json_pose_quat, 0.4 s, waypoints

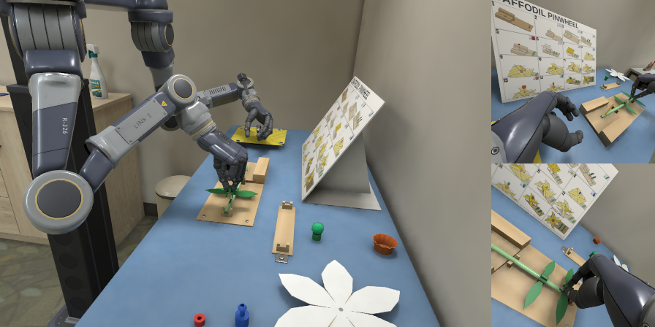R 389 -106 844, 0 0 -100, 100 0 0, 0, tips 15 38 124, 17 54 126, 7 45 63, -10 43 56, -22 42 51. L 391 252 855, -21 -76 -62, -97 26 0, 26, tips 15 -26 125, 24 -68 125, 6 -67 125, -10 -41 66, -21 -39 60. Base. Camera 524 -747 1182, -14 91 -39, 99 17 3
{"right": {"position": [0.389, -0.106, 0.844], "rotation": [0.001, 0.708, 0.706, -0.001], "gripper": 0.000, "thumb": [0.015, 0.038, 0.124], "index": [0.017, 0.054, 0.126], "middle": [0.007, 0.045, 0.063], "ring": [-0.010, 0.043, 0.056], "little": [-0.022, 0.042, 0.051]}, "left": {"position": [0.391, 0.252, 0.855], "rotation": [0.348, 0.547, -0.713, 0.266], "gripper": 0.026, "thumb": [0.015, -0.026, 0.125], "index": [0.024, -0.068, 0.125], "middle": [0.006, -0.067, 0.125], "ring": [-0.010, -0.041, 0.066], "little": [-0.021, -0.039, 0.060]}, "base": [0.000, 0.000, 0.000]}

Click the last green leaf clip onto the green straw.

{"right": {"position": [0.389, -0.105, 0.843], "rotation": [0.000, 0.708, 0.706, -0.002], "thumb": [0.017, 0.047, 0.121], "index": [0.018, 0.045, 0.123], "ring": [-0.011, 0.044, 0.055]}, "left": {"rotation": [0.348, 0.547, -0.714, 0.266], "gripper": 0.025}}
